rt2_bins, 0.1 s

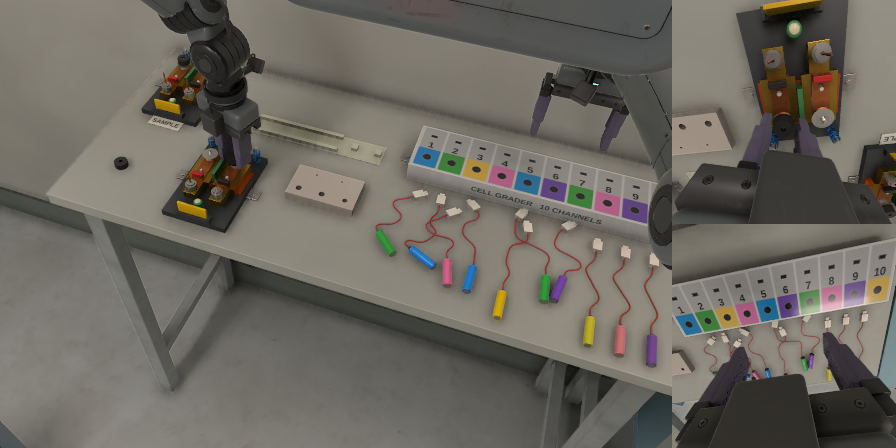R 367 -154 185, 0 0 -100, 0 -100 0, 94. L 254 371 60, 0 0 -100, 32 95 0, 31. Base. Camera -435 -39 819, 61 20 -77, 33 -94 2

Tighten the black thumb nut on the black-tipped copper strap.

0 128 128 128 128 128 128 0 128 128 128 128 128 168 172 128 128 128
